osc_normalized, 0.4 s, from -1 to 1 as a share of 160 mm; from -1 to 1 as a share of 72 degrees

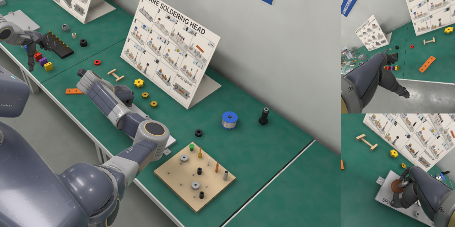R 555 112 26, -1 2 -100, 97 -25 -1, 24, tips 17 20 106, 17 73 108, 6 45 62, -10 43 56, -22 42 51. L 477 397 193, 0 0 -100, -97 -26 0, 96, tips 15 12 123, 21 -106 124, 4 -106 125, -13 -107 122, -28 -104 102. Base. Camera -175 -587 1097, 56 37 -74, 54 -84 0

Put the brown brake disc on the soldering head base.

[0.000, 0.001, -0.058, 0.000, 0.000, 0.000, 0.82, 0.000, 0.000, 0.000, 0.000, 0.000, 0.000, 0.000, 0.000, 0.000, 0.000, 0.000, 0.000, 0.000, 0.000, 0.000, 0.000, 0.000, 0.000, 0.000, 0.000, 0.000, -1.00, 0.000, 0.000, 0.000, 0.000, 0.000, 0.000, 0.000, 0.000, 0.000, 0.000, 0.000, 0.000, 0.000, 0.000, 0.000, 0.000, 0.000, 0.000]
